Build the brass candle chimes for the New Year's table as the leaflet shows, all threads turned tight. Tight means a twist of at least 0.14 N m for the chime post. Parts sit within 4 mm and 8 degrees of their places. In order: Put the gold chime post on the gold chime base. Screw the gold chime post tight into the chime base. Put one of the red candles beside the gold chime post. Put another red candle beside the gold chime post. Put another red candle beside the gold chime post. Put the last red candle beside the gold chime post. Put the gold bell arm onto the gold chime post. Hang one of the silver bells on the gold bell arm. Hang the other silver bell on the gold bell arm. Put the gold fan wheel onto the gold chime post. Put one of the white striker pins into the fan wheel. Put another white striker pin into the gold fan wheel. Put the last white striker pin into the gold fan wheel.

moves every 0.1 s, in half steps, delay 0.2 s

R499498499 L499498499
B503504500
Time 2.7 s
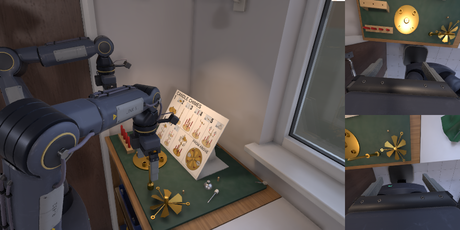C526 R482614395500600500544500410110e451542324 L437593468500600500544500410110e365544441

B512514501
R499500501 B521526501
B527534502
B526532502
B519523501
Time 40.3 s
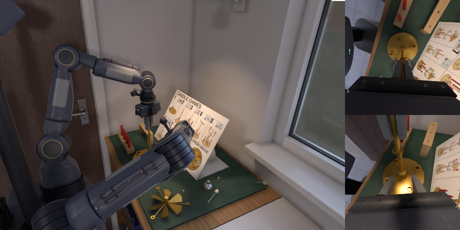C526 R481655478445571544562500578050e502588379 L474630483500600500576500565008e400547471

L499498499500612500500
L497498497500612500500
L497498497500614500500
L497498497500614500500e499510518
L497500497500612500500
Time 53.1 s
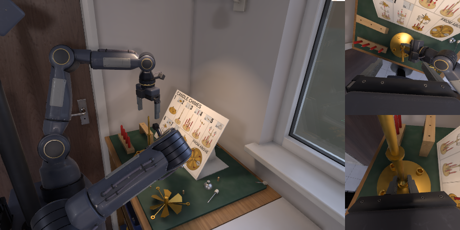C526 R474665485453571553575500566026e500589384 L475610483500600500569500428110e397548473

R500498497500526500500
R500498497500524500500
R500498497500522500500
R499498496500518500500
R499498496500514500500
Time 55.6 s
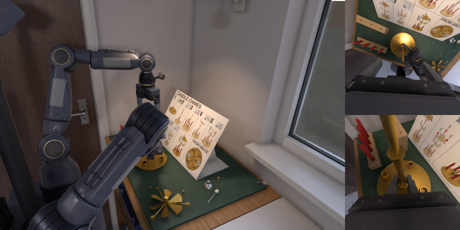C526 R475665485490571570599500514025e485570387 L475610483500600500569500428110e397548473

R499500496500514500500
R499498496499514501500
R497498497499510501500
hold
hold
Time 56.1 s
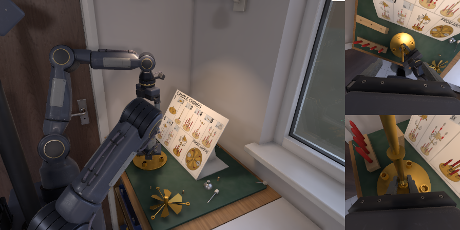C526 R475665485496571570600500505025e480568389 L475610483500600500569500428110e397548473

R497498497500502500519
hold
hold
hold
hold
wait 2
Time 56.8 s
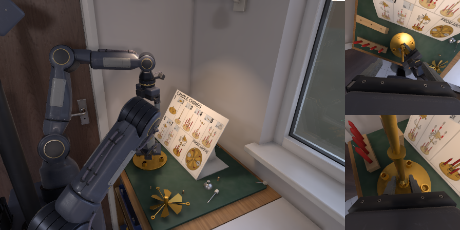C526 R475665485497571570600500504035e479567389 L475610483500600500569500428110e397548473

hold
R500482486 L494480500501506499460
R500464475 L489456506504514496460
R504448465 L482430510507522493460
R511436460503500500540 L476414516508530492500
R530424467506500500540 L473420518507536490500
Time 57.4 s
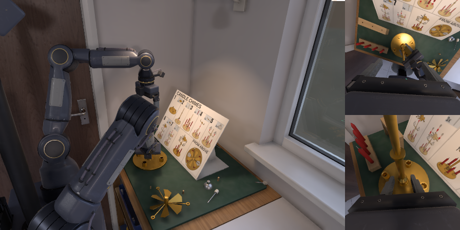C526 R475662483498571570600500504044e478564386 L474606484501600501566500425110e395547472

R545422477506502500540 L475440517507536490460
R562426483506502500540 L473464518506536489460
R569434484507502501540 L472486517506536489463
R582444480507502501532 L472510517504536490500
R592452476508500500500 L473530516503538489500
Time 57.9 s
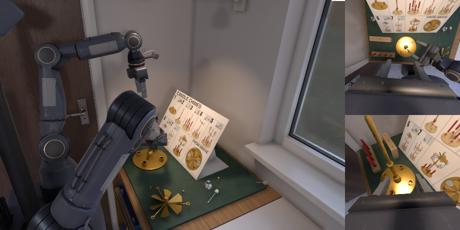C526 R484643475498568573600500503078e478556370 L467589489512599505539500408055e385546469

R599460474508500500500 L473552516501538487500
R603468473508502500500 L472568517501538487500
R592476476506502500500 L473580516501536487500
R581482479506502500500 L472590517500538486500
R555488484 L472592514499538487500
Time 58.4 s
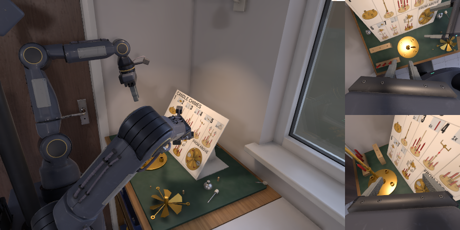C526 R508631470499563577600500502110e488561357 L460599494524597501506500400032e374545463

R541492487503502500500 L472594514499536487500
R533492490e508508497 L470594516499538487500
R528492491503500500500e507508499 L470592516497538489500
R528494491503500500500 L472590514497536489500
R530494490 L473586513497534489500
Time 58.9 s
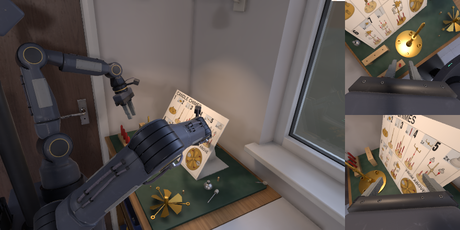C526 R523628466500561579600500500110e493565353 L454622498533594491476500403032e373544461

R530492490503502500500 L479570507497524492500
R528492491 L487550501499514496500
R528492491 L494524500
R531494489501500499500
R531494489
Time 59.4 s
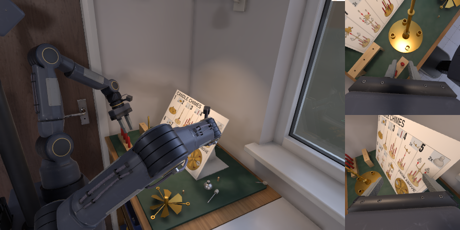C526 R532627464500559581600501500110e495568352 L448645502538590478449500414032e380546469

R530494490503500500500 L500498497
R531494491
R533494490503502500500
R538494487503502500500
R547492484503500500500
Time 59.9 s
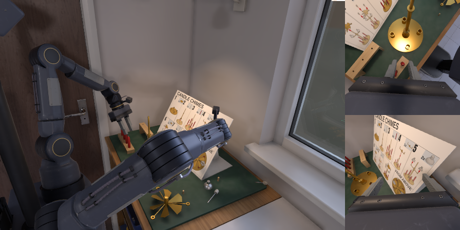C526 R539625462500558581600500500110e498571351 L447646502538590478449500414032e380547470

R569488479504500499500
R585486474506502500500
R595486470
R595490470503500500500
R574494477
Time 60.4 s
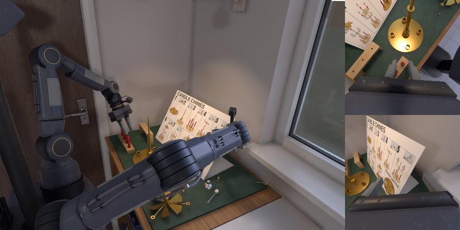C526 R554623458501556583600500499110e503578352 L448646502537590478449500414032e380546470

R549496482
R524496490501502499500
hold
R499498499
hold
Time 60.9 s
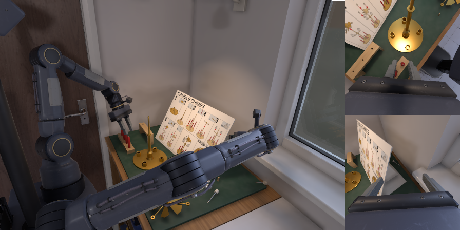C526 R573622452501554584600500499110e508588358 L448646502537590478449500414032e380546470

hold
hold
L497512497
L497526497
L496538496
L497542497
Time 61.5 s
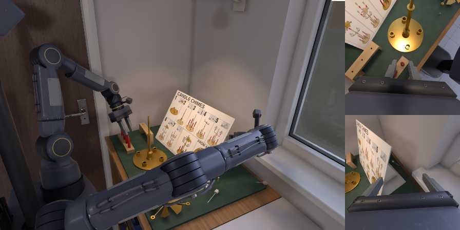C526 R573622452501554584600500499110e508588358 L447648502538590478449500414032e381547470

L497540497
L497534497
L499528499500500500500
L499524499e507510521
L499514499
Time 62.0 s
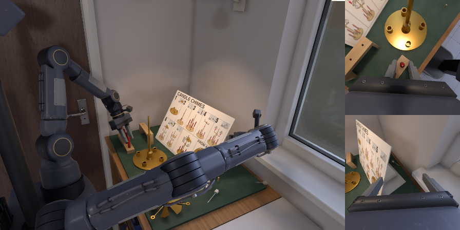C526 R573622452501554584600500499110e508588358 L447658501537590478449500414032e385549476

hold
hold
L497498497500500500477
hold
hold
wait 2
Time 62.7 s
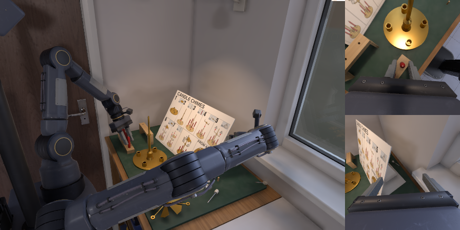C526 R573622452501554584600500499110e508588358 L447661501537590478449500414031e385550478

hold
hold
L500498497500500500495
L499498499500500500504
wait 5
L500480497
L501460499
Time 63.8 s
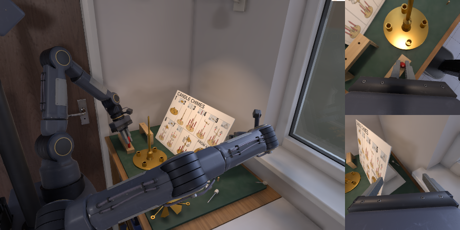C526 R573622452501554584600500499110e508588358 L447661501537590478449500414012e385550478

L501440499
L511434497
L548452494
L585480489
L606496487
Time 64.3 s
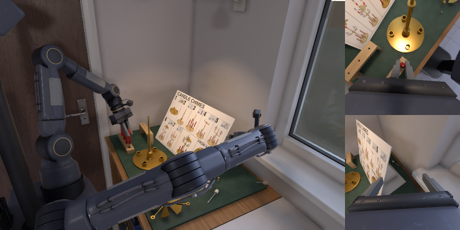C526 R573622452501554584600500499110e508588358 L449648501537590478449500414012e381547472

L607498486
L599498486
L585502489
L554516491
L521528496
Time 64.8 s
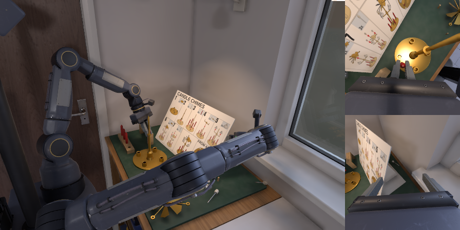C526 R573622452501554584600500499110e508588358 L476647498537590477449499414012e394551480

L500522500
hold
L496500499
hold
hold
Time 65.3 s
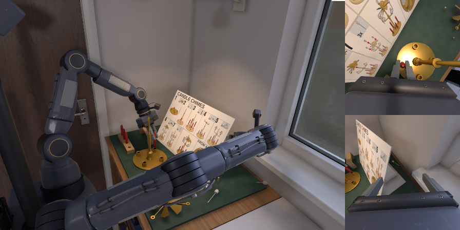C526 R573622452501554584600500499110e508588358 L481652497537590478449500414012e400554483

hold
L499500499
L497504497
L497508497500500497500
L499508499
L499508499
L497508497
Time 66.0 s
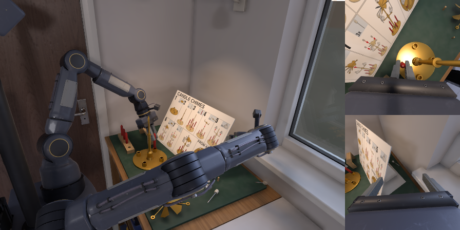C526 R573622452501554584600500499110e508588358 L481653497537590478449500414012e400554483

L497508497
L499510499
L499510499
L499510499
L499508499
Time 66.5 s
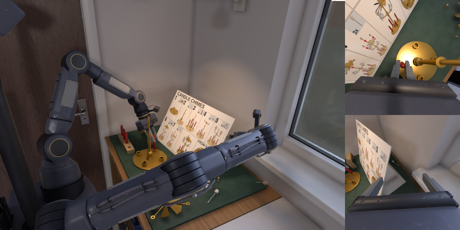C526 R573622452501554584600500499110e508588358 L480655497538590478449501414012e401555484

L499508499
L499508499
L499508499
L499506499
hold
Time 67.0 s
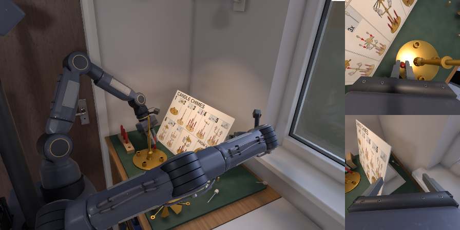C526 R573622452501554584600500499110e508588358 L480658497538590478449500414012e402556486

hold
L499498499
hold
hold
hold
L499498499500500500513
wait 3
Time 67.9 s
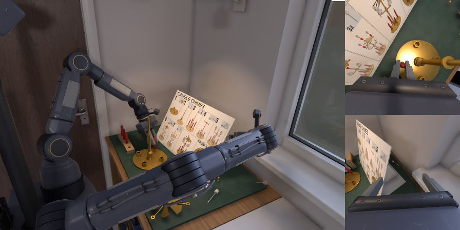C526 R573622452501554584600500499110e508588358 L480659497538590478449500414012e402556486

hold
hold
hold
hold
hold
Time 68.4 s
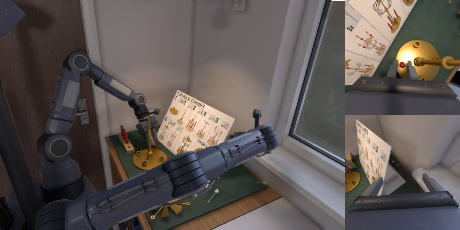C526 R573622452501554584600500499110e508588358 L481659497538590478449500414025e402556486

hold
hold
hold
hold
hold
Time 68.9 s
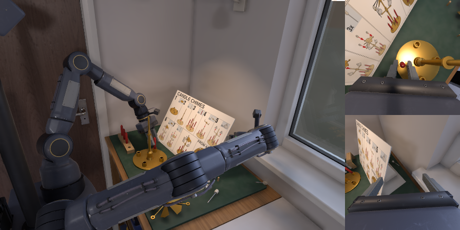C526 R573622452501554584600500499110e508588358 L481659497538590478449500414025e402556486

L494486500
L492468503
L486442506
L479428507500502500507
L460436514500512500500
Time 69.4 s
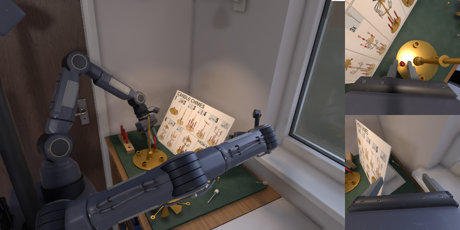C526 R573622452501554584600500499110e508588358 L480657497538590478449500414025e400555484

L439458521500522500500
L422478527500530500500
L414492527500534500500
L410498528500536503500
L412500528500536503500
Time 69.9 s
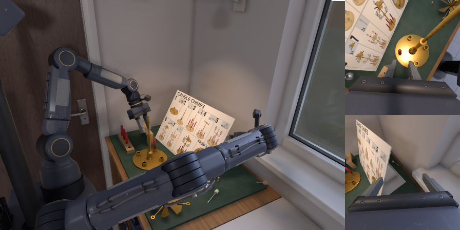C526 R573622452501554584600500499110e508588358 L468643502535590473438501422032e390551480

L417500527500534500500
L421502526500530500500
L446510517500520500500
L473518507501510501500
L492516500501504501500
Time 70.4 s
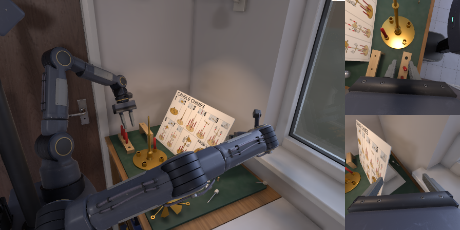C526 R573622452501554584600500499110e508588358 L445643510525590463417500445032e385551480

hold
L499500499500500500500
hold
hold
L499512499
L499526499
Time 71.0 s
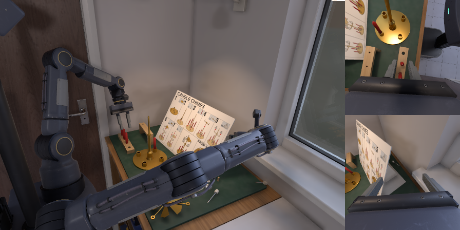C526 R573622452501554584600500499110e508588358 L442646511522590463414500449032e386552481

L497538497
L497542497
L497540497
L499534499
L499528499
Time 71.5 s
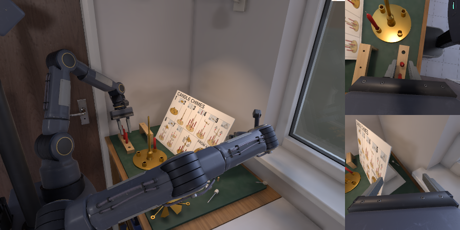C526 R573622452501554584600500499110e508588358 L442654511522590462414500449032e387554484

L499524499
L499514499
hold
hold
L499498499500500500476
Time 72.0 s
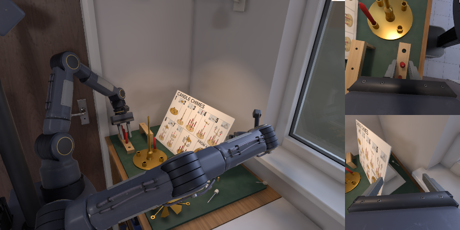C526 R573622452501554584600500499110e508588358 L442661511522590463414500449032e389556488

hold
L499498499
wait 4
L499498499500500500495
L499498499500500500504
hold
hold
hold
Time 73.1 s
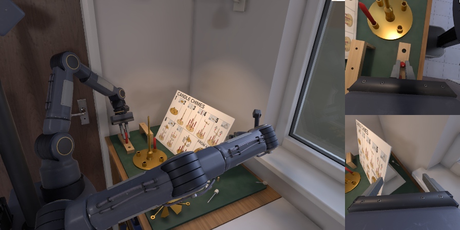C526 R573622452501554584600500499110e508588358 L441660511522590462414500449013e389556488

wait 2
L499480499
L500460497
L503438497500502500500
L511426497500506500500
L537424497500516500500
L564428496500526500500
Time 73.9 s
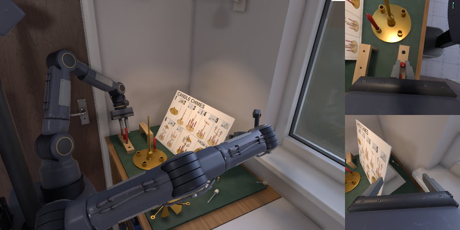C526 R573622452501554584600500499110e508588358 L442651511522590462414500450013e387554485

L578430496500532500500
L581428496500534500500
L578436490500534500500
L576446483500536500500
L572462473499536499500
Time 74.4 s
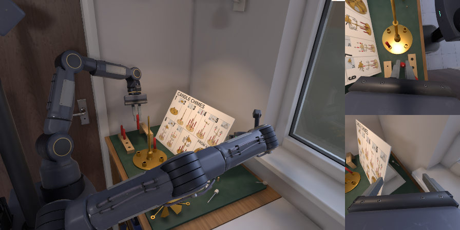C526 R573622452501554584600500499110e508588358 L458634511513590458404500470013e394555486

L565482463499536499500
L555502453501536499500
L547518445501534499500
L535532445500530500500
L527540445500526500500
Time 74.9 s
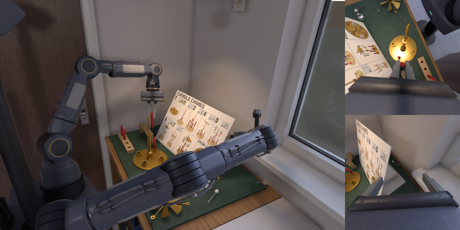C526 R573622452501554584600500499110e508588358 L478627502497590457400500507013e410562490

L523544443499524499500
L518546445499524499500
L518546445500524500500
L517544449501522499500
L517544452501520499500
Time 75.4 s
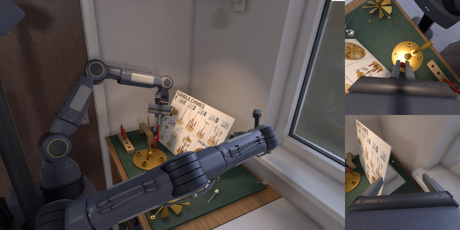C526 R573622452501554584600500499110e508588358 L484637489488590458404500528013e419565489

L514544458500518500500
L508540472500512500500
L503538486
L500522494
L499506499500500500500
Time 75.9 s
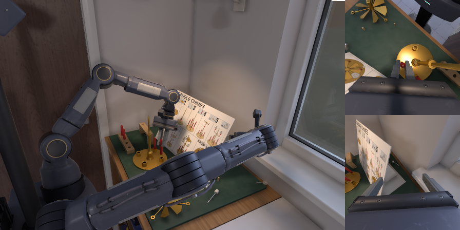C526 R574622452501554584600500499110e508588358 L489650477481590461410500545013e427569489

hold
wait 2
L497500500
L499504501
L500508503
L499510501
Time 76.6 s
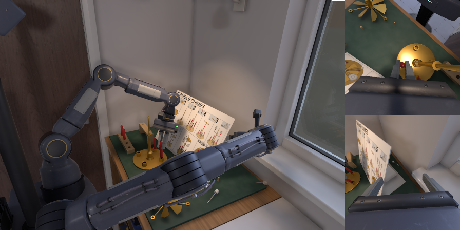C526 R573622452501554584600500499110e508588358 L489652477480590461411500545013e427570489

L497510500
L499510499
L499510499
L499512499
L499512499
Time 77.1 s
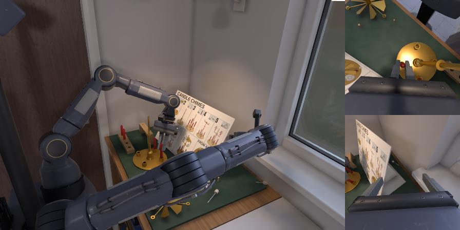C526 R573622452501554584600500499110e508588358 L489655477480590461411500545013e428572490

L499510499
L497508500
L497510500
L499508499
hold
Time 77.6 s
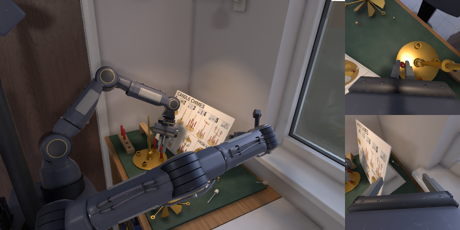C526 R573622452501554584600500499110e508588358 L489658477480590461410500545013e429573490

hold
L499498499
hold
hold
hold
L499498499500500500512
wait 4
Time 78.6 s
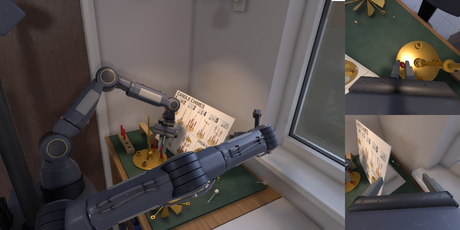C526 R573622452501554584600500499110e508588358 L489659477480590461410500545013e429573490

hold
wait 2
L500482503
L501460507
L503434514
L503418520501496499508
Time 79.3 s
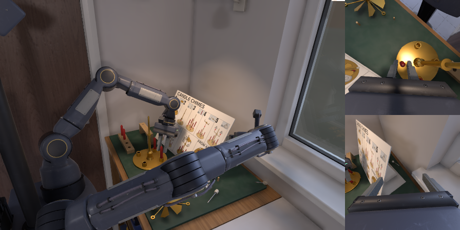C526 R574622452501554584600500499110e508588358 L489657478480590461410500545025e429573490

L500404525504490499500
L492402531506484497500
L473412544510480496500
L452432557513476496500
L431460564513474496500
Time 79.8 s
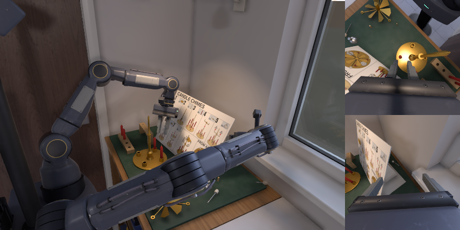C526 R574622452501554584600500499110e508588357 L489634485485592462407500537030e424566488

L419484569513472496500
L412502571513474499500
L411512567513476499500
L411520564511478500500
L411522561511480500500
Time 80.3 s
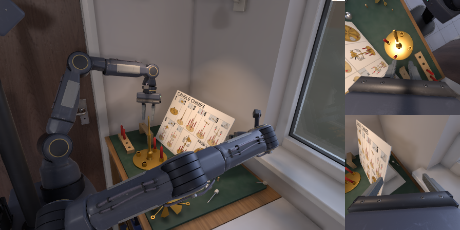C526 R573622452501554584600500499110e508588358 L470627502496596471401500514033e404556485

L412528557510484499500
L411536552508486500500
L414546544504490501500
L421552531
L446550517
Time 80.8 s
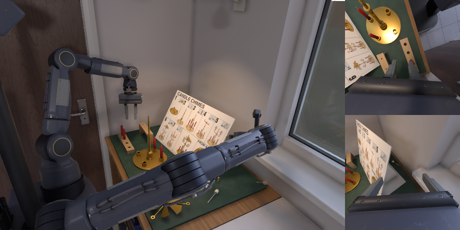C526 R573622452501554584600500499110e508588358 L446636518501598479400500497033e390552481

L470540507
L489522503
L497506500
hold
hold
